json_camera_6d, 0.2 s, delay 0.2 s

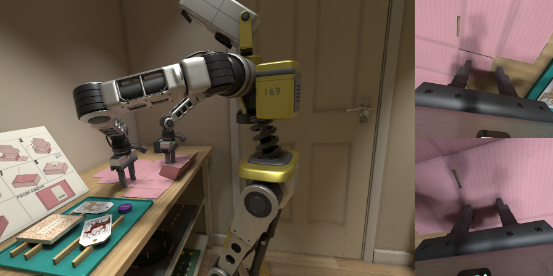R -186 129 1042, 6 98 20, -22 21 -95, 50. L -319 175 825, 8 96 29, -22 30 -93, 50. Base. Camera 1141, -6 -98 -20
{"right": {"position": [-0.186, 0.129, 1.042], "rotation": [0.973, -0.007, -0.229, -0.223, 0.212, -0.952], "gripper": 0.050}, "left": {"position": [-0.319, 0.175, 0.825], "rotation": [0.973, -0.013, -0.232, -0.217, 0.296, -0.930], "gripper": 0.050}, "base": [0.000, 0.000, 0.000]}

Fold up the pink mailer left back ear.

{"right": {"position": [-0.183, 0.141, 1.045], "rotation": [0.975, -0.015, -0.220, -0.212, 0.209, -0.955], "gripper": 0.050}, "left": {"position": [-0.317, 0.181, 0.840], "rotation": [0.973, -0.014, -0.231, -0.217, 0.296, -0.930], "gripper": 0.050}, "base": [0.000, 0.000, 0.000]}
